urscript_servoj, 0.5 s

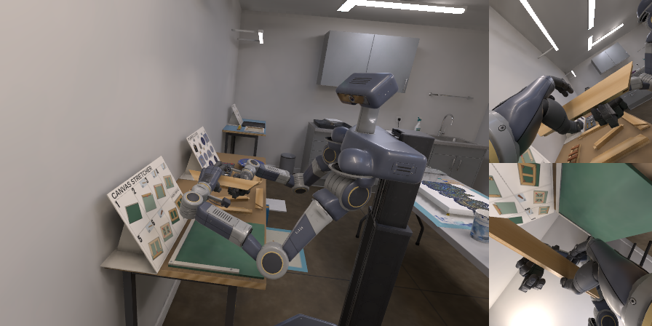R joints 41 43 -66 89 114 -63 112, 478 36 224, 1 87 50, 0 50 -87, 34, tips 15 21 124, 23 70 125, 6 70 125, -10 43 56, -22 42 51. L joints 29 47 -35 67 124 -83 -74, 524 52 238, -1 -89 -45, -2 45 -89, 66, tips 15 -7 124, 24 -87 125, 6 -88 125, -10 -40 66, -22 -39 60. Torso joints 580. Base. Camera 216 971 626, 22 -93 -31, -96 -26 9
servoj([0.7181, 0.7578, -1.1553, 1.5560, 1.9880, -1.0954, 1.9481]) # right
rq_move(164) # right
set_thumb([0.015, 0.021, 0.124]) # right
set_index([0.023, 0.070, 0.125]) # right
set_middle([0.006, 0.070, 0.125]) # right
set_ring([-0.010, 0.043, 0.056]) # right
set_little([-0.022, 0.042, 0.051]) # right
servoj([0.5027, 0.8121, -0.6146, 1.1689, 2.1708, -1.4449, -1.2897]) # left
rq_move(80) # left
set_thumb([0.015, -0.007, 0.124]) # left
set_index([0.024, -0.087, 0.125]) # left
set_middle([0.006, -0.088, 0.125]) # left
set_ring([-0.010, -0.040, 0.066]) # left
set_little([-0.022, -0.039, 0.060]) # left
set_torso([0.580])
set_base([0.000, 0.000, 0.0000])

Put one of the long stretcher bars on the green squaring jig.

rq_move(204) # right
set_thumb([0.016, 0.045, 0.118]) # right
set_index([0.023, 0.057, 0.122]) # right
set_middle([0.006, 0.059, 0.121]) # right
set_ring([-0.010, 0.042, 0.056]) # right
set_little([-0.021, 0.042, 0.051]) # right
servoj([0.5015, 0.8069, -0.6147, 1.1723, 2.1678, -1.4426, -1.2912]) # left
set_ring([-0.010, -0.041, 0.066]) # left
set_little([-0.021, -0.039, 0.060]) # left
